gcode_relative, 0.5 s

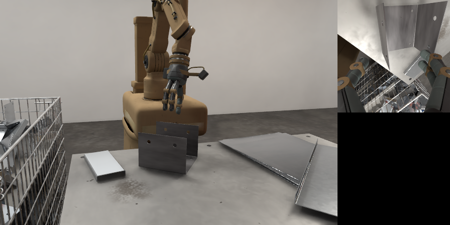R 384 -26 140, 25 -19 -95, 77 -56 31, 78, tips 0 -46 122, 10 46 123, -10 45 123. Camera 1100 -249 299, -94 27 -22, 28 96 1

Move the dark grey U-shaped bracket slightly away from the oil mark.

G91 G1 X4.7 Y8.3 Z-33.4 A0.0 B0.0 C0.0 S66.7
M100 (thumb) 0.0 5.1 0.1
M100 (index) 0.0 -6.9 -0.1
M100 (middle) 0.0 -6.5 0.4
